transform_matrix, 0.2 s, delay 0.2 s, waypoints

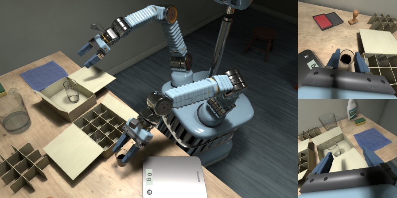R 665 -125 158, 86 3 -50, 4 -100 0, 93. L 679 373 85, 74 20 -64, 27 -96 1, 44. Camera 805 812 813, -32 -63 -71, -90 43 3
right matrix: 0.503 0.037 0.864 0.665 0.016 -0.999 0.033 -0.125 0.864 -0.003 -0.503 0.158; gripper: 0.093
left matrix: 0.618 0.269 0.739 0.679 0.177 -0.963 0.202 0.373 0.766 0.006 -0.643 0.085; gripper: 0.044

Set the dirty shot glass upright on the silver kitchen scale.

right matrix: 0.500 0.039 0.865 0.665 0.018 -0.999 0.035 -0.125 0.866 -0.002 -0.500 0.159
left matrix: 0.594 0.378 0.710 0.633 0.241 -0.926 0.291 0.411 0.767 -0.001 -0.641 0.096; gripper: 0.042
